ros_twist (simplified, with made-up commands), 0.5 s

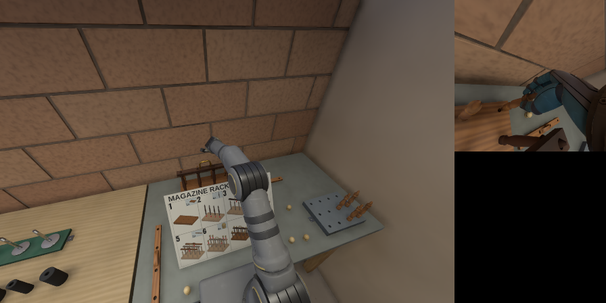R 652 -31 153, 4 -4 -100, 71 -70 5, 11, tips 12 27 104, 20 51 105, 5 52 105. Base. Camera 23 135 719, 76 -22 -61, -28 -96 0

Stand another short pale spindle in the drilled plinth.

twist: {linear: {x: -0.002, y: 0.008, z: -0.012}, angular: {x: 0.00, y: 0.00, z: 0.00}}
gripper: {position: 0.000}
thumb: {thumb_x: 0.002, thumb_y: 0.002, thumb_z: -0.001}
index: {index_x: 0.000, index_y: 0.000, index_z: 0.000}
middle: {middle_x: 0.000, middle_y: 0.000, middle_z: 0.000}
cmd_vel: {linear: {x: 0.000, y: 0.000}, angular: {z: 0.000}}
